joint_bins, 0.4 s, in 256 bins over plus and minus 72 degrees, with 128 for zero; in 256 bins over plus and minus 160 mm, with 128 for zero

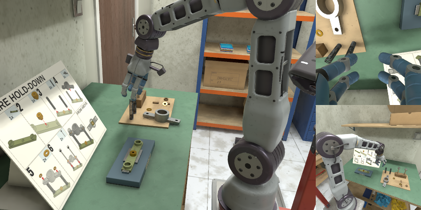R joints 28 -1 115 4 49 -113, 738 -206 153, 28 -9 -96, 12 99 -5, 35, tips 18 -25 147, 18 25 147, -18 25 147, -18 -25 147. Torso joints 245. Base. Camera 491 690 533, 15 -90 -42, -98 -18 3

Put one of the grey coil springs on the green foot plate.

139 139 119 138 128 114 65 128 129 128 128 126 128 128 127 128 128 128 128 128 128 128 128
